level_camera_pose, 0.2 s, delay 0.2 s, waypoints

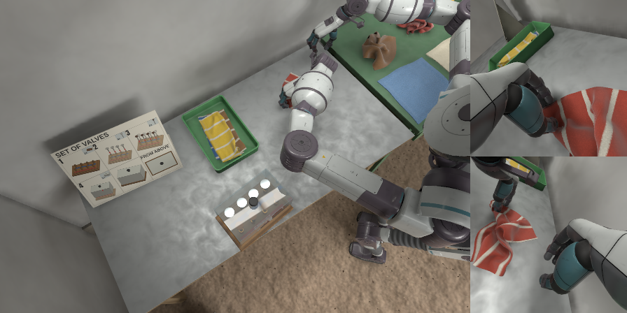R 340 1157 1100, 1 100 0, -99 1 -12, 32, tips 21 32 153, 30 84 155, 6 85 155. L 189 1247 861, 1 100 1, 95 -1 30, 33, tips 21 -32 153, 30 -85 155, 6 -85 155. Base. Camera 1268, -6 91 42, 100 6 0
R585789525501600500401501488032t500500500i500500500m500500500 L547812465501600501595499530033t500500500i500500500m500500500 B500500500

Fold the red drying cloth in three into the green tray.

L547813465502600501595497530026t500496500i500505500m500504500 B500500501
